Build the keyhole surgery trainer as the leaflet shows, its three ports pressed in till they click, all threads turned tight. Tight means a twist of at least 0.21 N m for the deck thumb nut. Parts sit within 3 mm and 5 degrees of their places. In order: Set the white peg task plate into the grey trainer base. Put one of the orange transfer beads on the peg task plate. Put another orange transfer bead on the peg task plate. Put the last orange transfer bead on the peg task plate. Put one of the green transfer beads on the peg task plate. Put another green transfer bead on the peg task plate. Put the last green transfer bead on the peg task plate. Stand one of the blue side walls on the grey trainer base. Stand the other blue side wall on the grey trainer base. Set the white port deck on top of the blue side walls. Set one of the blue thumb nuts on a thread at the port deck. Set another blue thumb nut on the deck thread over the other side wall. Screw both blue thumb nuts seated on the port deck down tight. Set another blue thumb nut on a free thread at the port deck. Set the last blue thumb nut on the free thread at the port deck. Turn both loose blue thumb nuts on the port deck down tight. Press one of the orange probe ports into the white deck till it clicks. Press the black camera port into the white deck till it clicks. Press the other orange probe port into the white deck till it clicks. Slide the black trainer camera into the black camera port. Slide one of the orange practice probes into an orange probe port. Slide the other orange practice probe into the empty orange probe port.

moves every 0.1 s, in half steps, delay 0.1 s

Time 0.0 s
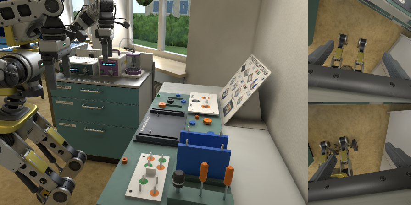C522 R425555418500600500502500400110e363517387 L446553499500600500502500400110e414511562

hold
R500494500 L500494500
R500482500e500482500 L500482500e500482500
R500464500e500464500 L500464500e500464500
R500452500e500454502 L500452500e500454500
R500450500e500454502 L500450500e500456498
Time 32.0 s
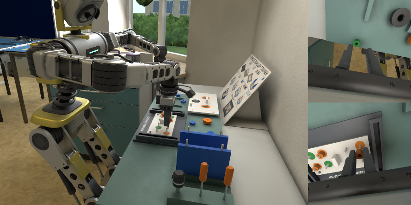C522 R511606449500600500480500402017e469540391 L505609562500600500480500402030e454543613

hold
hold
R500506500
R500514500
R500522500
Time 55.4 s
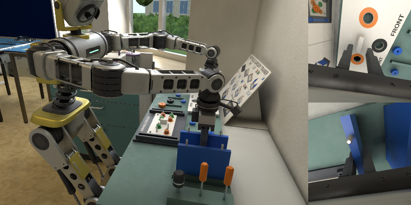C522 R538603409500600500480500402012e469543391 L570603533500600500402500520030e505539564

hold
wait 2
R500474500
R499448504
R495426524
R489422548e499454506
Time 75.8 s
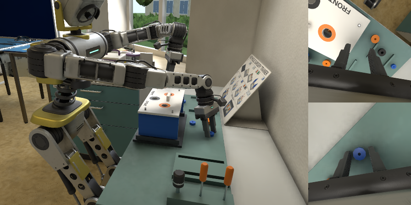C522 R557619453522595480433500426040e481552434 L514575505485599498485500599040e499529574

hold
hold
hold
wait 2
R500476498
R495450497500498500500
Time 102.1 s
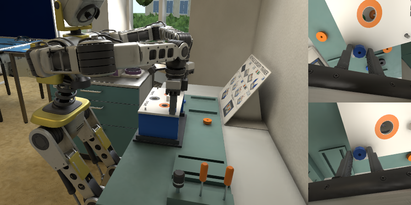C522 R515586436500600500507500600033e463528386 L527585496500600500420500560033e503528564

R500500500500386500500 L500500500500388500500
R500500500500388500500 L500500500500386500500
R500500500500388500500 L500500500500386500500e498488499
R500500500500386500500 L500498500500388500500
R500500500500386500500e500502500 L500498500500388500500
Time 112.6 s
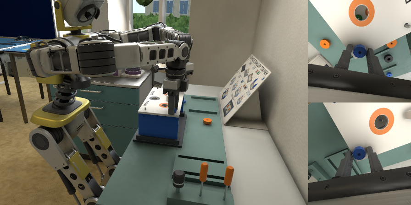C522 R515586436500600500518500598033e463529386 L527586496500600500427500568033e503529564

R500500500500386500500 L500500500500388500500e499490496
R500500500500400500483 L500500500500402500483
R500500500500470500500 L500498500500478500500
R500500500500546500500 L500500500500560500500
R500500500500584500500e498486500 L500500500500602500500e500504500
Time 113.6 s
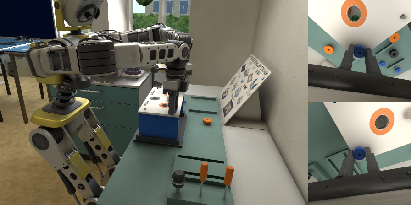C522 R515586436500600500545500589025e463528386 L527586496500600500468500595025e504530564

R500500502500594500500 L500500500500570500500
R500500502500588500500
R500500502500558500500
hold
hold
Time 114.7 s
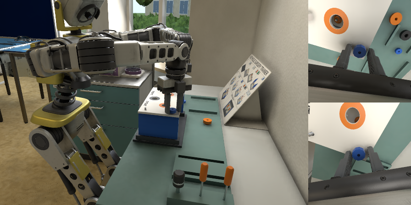C522 R515586436500600500591500542036e463527386 L527586496500600500508500600036e504531564

R502466500500494500500 L500466502
R507452496500480500500 L503450514500488500500
R515454492500458500500 L510448535500468500500
R522470489500440500504 L518474558500448500504e481484541
R524490488500428500500 L519514572500434500500e477498553
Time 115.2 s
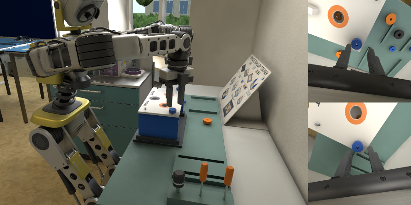C522 R517578435500600500583500556036e463524387 L528577499500600500498500600036e502528567

R526504488500424500500 L521546579500426500500
R526508488500424500500 L523564581500424500500
R526508488500424500500 L523572581500426500500
R526510488500424498500e508506508 L523576579502426500500
R528510487500424498500e509504510 L521576579502426500500
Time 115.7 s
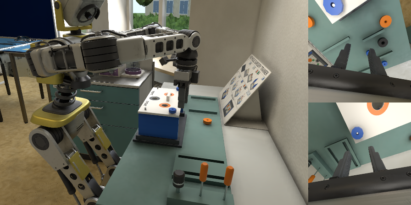C522 R524578431499600500522500598040e466527390 L534590522500600500431500573040e494534584

R527510485500424500500 L521574579500426500500
R525510486500424500500 L521566571500434500500
R526510488500424500500 L515552556500450500500
R526510488500424500500 L508532535500468500500
R525510486500424500500 L504514516500486500500
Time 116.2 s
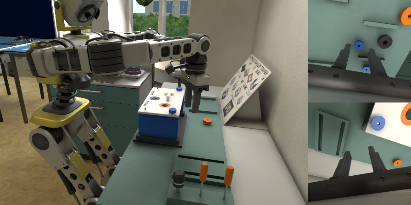C522 R531580428500600500460500592040e468529392 L539606539500600500403500526040e490540591

R525510486500424498500
R528508487501424498500
R524508488500432500500
R519508492500448500500
R511504495500466500500
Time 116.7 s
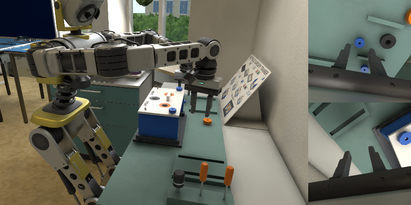C522 R537582425500600500411500546040e471532396 L539608541500600500402500520040e489541591

hold
hold
R500500498
hold
L500510498
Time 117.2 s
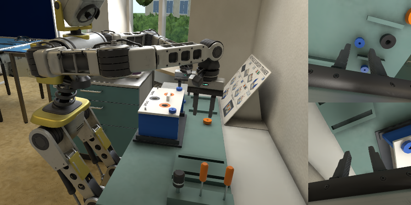C522 R539583424500600500405500532040e472532398 L539608541500600500402500520040e489541591

L500526498e503502495
L500540498e508506492
L501544498
L500540500
L500528500
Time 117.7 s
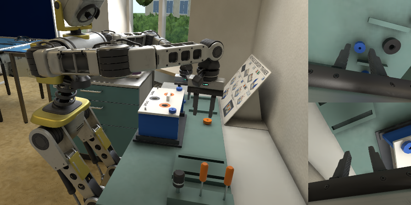C522 R539583424500600500405500532040e472532397 L539615540500600500402500520040e490542590

L500514500
hold
hold
L500500500500500500460
hold
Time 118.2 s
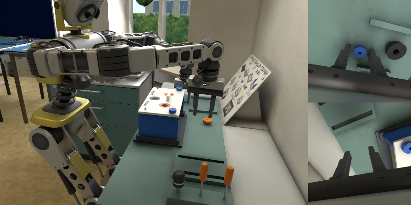C522 R539583424500600500405500532040e472532397 L539619540500600500402500520040e491544589

hold
hold
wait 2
L497476495500498500500
L493450487500494500500
L484426467500484500500
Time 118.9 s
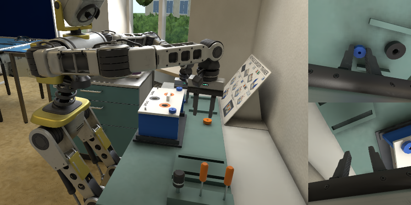C522 R539583424500600500405500532040e472532397 L539618540500600500402500520025e490543590

L476418448500476500500
L468416434500472500500e514464480
L464422426500468500500
L462424425500466502500
L462424425500466502500
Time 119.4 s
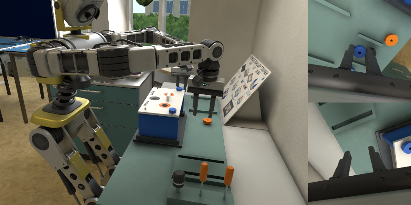C522 R539583424500600500405500532040e472532397 L531595524500600500400500495025e494534584

L461428423500464500500
L461434419500462500500e523458447
L457448412500460500500e524458437
L455462406498458500500e524466429
L453478402498456500500e523474423
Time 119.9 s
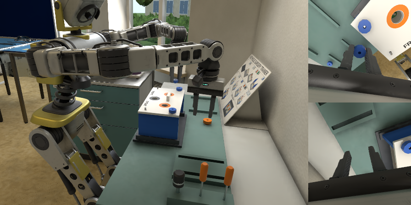C522 R539583424500600500405500532040e472532397 L520578502501600501408501461025e500523569

L452488400498454500500e521476413
L452494398500452500500e516478410
L450494399498452500500e511480405
L450494399498454500500e502478405
L450494399498454500500
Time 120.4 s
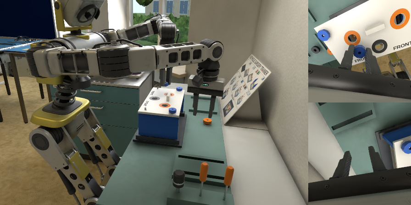C522 R539583424500600500405500532040e472532397 L508575477500600501430501429025e504518549

L452494398500454500500
L452494398500454500500
L452502400498454499500
L456512410498458499500e471494412
L469528437498470500500e479504435
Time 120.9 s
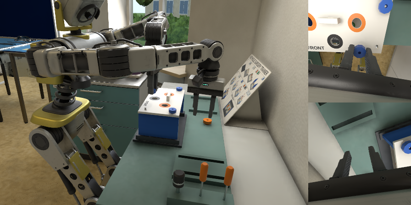C522 R539583424500600500405500532040e472532397 L494574448500600500469500405025e499515517

L484538465498484500500
L495530487500494500500
L499510496500498500500
R500500500
hold
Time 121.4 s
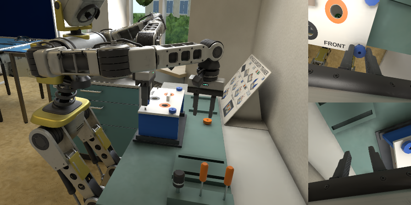C522 R539583424500600500405500532040e472532397 L490580441500600500480500402025e497517512

L500502502
L500508502
L500514502
L500520502
L500524502
L500516500
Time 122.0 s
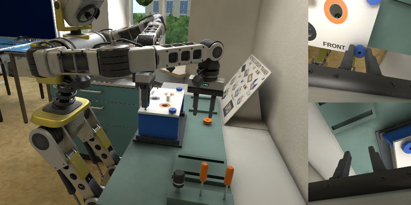C522 R539583424500600500405500532040e472532397 L490584441500600500480500402025e498519512

hold
hold
L500502500500500500511
hold
hold
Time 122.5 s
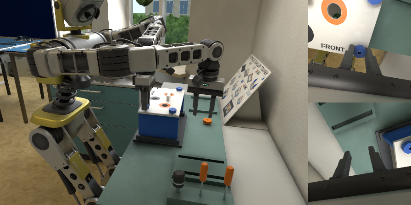C522 R539583424500600500405500532040e472532397 L490585441500600500480500402036e498519512

hold
L500488502
L500466502
L505446513
L512432532
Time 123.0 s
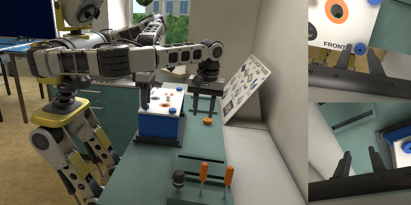C522 R539583424500600500405500532040e472532397 L490580441500600500480500402036e498518513

R495498503500492500500 L521444557500500500504
R485496506500478500500 L529474581e517480580
R472492511500460500500 L535500597e518490594
R459490516500442500500 L536512600
R453488517500432500500 L535518599
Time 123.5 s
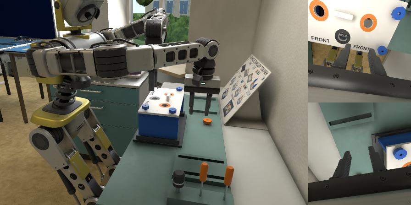C522 R533582426500600500400500504040e469532393 L498572464500600499480500402040e502513536

R450488516500430500500 L535520599
R448488516500430500500 L535520599
R449490518500430500500 L535520599e489512595
R449490518500428500500 L533518599
R449490518500428502500 L535516599
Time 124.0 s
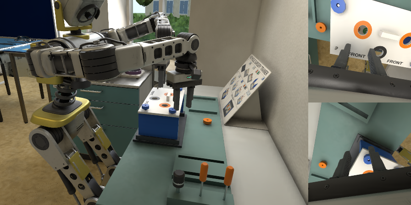C522 R520579431501600500419501442040e463531385 L508578490500600499480499402040e501517562

R450490516500430502500e484492483 L535520599
R450492516500430500500 L535520599
R449492518500430500500 L533522597
R449492518500430500500 L535528597
R451492518500428502500 L534536595e461528562
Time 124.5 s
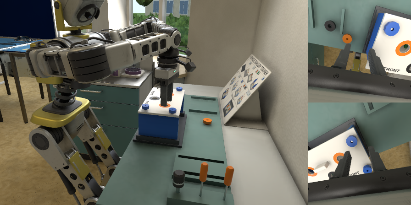C522 R507576435501600500465500406040e460530382 L516583514500600499480499402040e494523581

R451490518500428502500 L534542593e460526557
R451490518500430500500 L533544589e460526550
R450492516500430500500 L531546589
R456492514498438500500 L531546589
R466494512498452500500 L532548591
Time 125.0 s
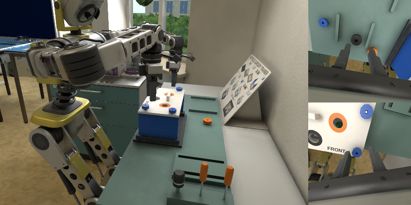C522 R493574440501600500535500406040e456530378 L526596541500600500480500402040e482533598

R479496509500470500500 L534548591
R490500502500488502500 L533546589
L529540580
R500500500 L523532562
R500500500500500500500 L513520538
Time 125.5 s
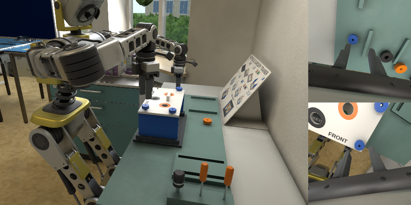C522 R490573441500600500547500412040e456531378 L534607563500600500480500402040e475538603

L506508515
hold
hold
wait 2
L500500498
hold
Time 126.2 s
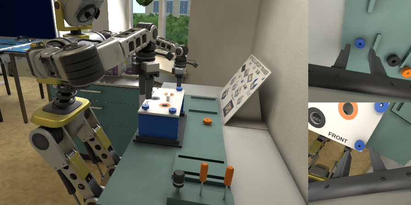C522 R490573441500600500548500412040e456531378 L535608565500600500480500402040e475539603

hold
hold
L500516498
L500534498e507498494
L500544500
L502542500
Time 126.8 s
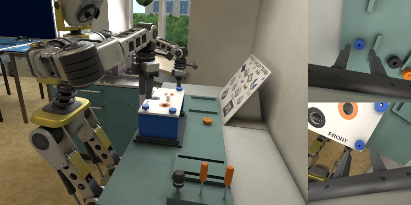C522 R490573441500600500547500412040e456531378 L534613565500600500480500402040e476539603

L500534500
L500522500
hold
hold
L500500500500500500460
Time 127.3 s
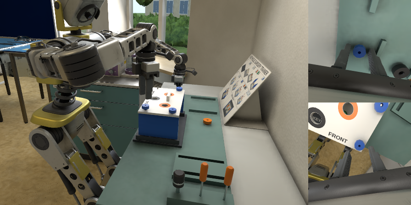C522 R490573441500600500548500412040e456531378 L534619564500600500480500402040e477540602

hold
hold
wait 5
L500500502
hold
hold
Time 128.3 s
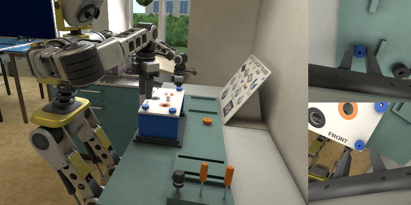C522 R490573441500600500548500412040e456531378 L535619565500600500480500402026e477540602

hold
L497480495500498500500
L492458485500492500500
L481438463500480500500
L470432443500468500500
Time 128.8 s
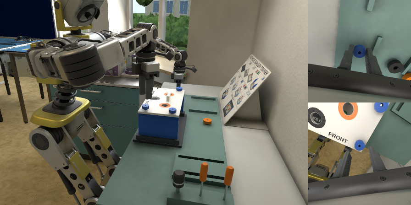C522 R490573441500600500548500412040e456531378 L533613563500600500484500401026e476539602

L464436426500460500500
L461444419500456502500
L458448415500454502500e524474480
L458450415498454500500e529470473
L458450417498454500500
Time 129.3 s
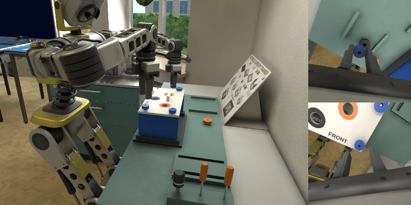C522 R490573441500600500547500412040e456530378 L522596540501600500527500404026e481533599

L458450417500454500500
L458450415500452500500
L458448415498452500500
L458448417499454502500e534458445
L458452417500454500500e533450437
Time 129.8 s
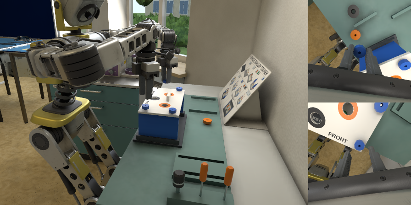C522 R490574441500600500548500412040e456531378 L510582517500600500564500423026e490524586

L461460419500454500500e530458435
L464474426498458500500e525466439
L476502448498470500500
L485524473500484500500
L493522489
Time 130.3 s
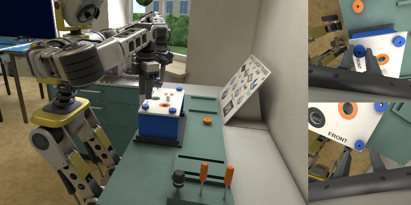C522 R490573441500600500547500412040e456531378 L502578502500600501584500446026e496516574

L500508498498498500500
hold
L500500500
L500502500
L500508500
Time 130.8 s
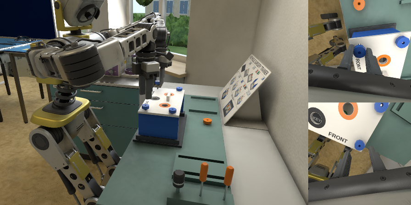C522 R490573441500600500548500412040e456531378 L502580501500600500585500448026e497517573

L500514502
L500520502
L500524500
L500518500
hold
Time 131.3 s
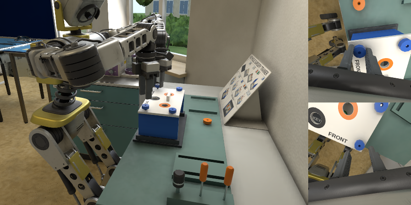C522 R490573441500600500547500412040e456531378 L502584501500600500585500447026e498519572

hold
R502518501 L500502500500546500500
R502534501 L500502500500592500500e502508500
R500544500e500514498 L500502500500612500500
R500544500 L500502500500614500500
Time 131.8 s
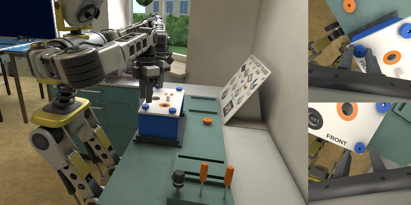C522 R490579441500600500547500412040e456533378 L502584501500600500547500412026e498521573

R500532500 L500502500500614500500
R500520500 L500502500500612500500
R500510500 L498502500500614500500e502510501
R500504500500508500476 L498502500500614500500
R500500500500546500500 L499502502500614500500
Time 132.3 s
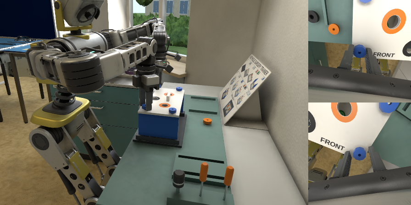C522 R490585441500600500546500411031e456535378 L502585501500600500447500415026e499524573

R500500500500586500500 L500502502500612500500e502510500
R500500500500606500500 L500502502502612500500
R500500500500610500500 L500502502500612500500
R500500500500610500500e498490499 L500502502500614500500
R500500500502610500500 L500502502502614500500
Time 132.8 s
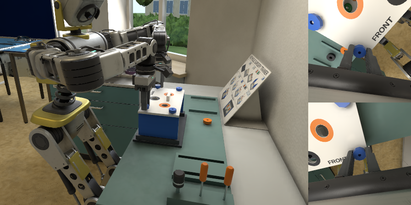C522 R490585441500600500457500410026e456534378 L502585501500600500400500503026e500528573

R500500500502610500500 L500502502502612500500e502506500
R500500500500610500500 L500502502500612500500
R500500500500610500500 L500502502500612500500
R500500500502610500500e496488499 L500502502502612500500e502508500
R500500500502610500500 L500502502502612500500
